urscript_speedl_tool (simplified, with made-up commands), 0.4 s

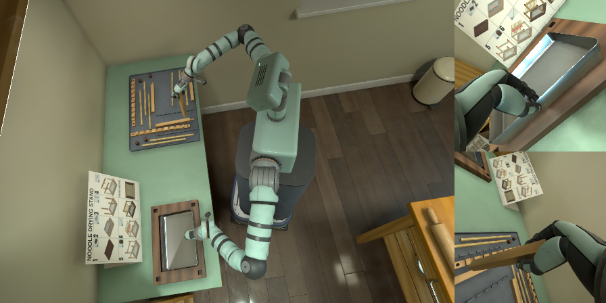R -330 1228 879, -26 96 3, -72 -18 -67, 16, tips 12 21 104, 18 48 107, 3 52 105. L -253 1430 204, 3 100 1, 99 -4 15, 1, tips 13 -31 105, 18 -44 106, 3 -45 105. Base. Camera 2300, -6 91 41, 100 6 0

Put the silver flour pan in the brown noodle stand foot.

right: speedl(in_tool([0.000, 0.000, -0.001, 0.00, 0.00, 0.00]), a=5)
right: rq_move(250)
right: set_thumb([0.000, 0.000, 0.000])
right: set_index([0.000, 0.000, 0.000])
right: set_middle([0.000, 0.000, 0.000])
left: speedl(in_tool([-0.001, -0.006, -0.003, 0.00, 0.00, 0.00]), a=5)
left: rq_move(255)
left: set_thumb([0.004, -0.026, -0.010])
left: set_index([-0.001, 0.018, -0.006])
left: set_middle([0.002, 0.007, -0.006])
set_base([0.000, 0.000, 0.000])
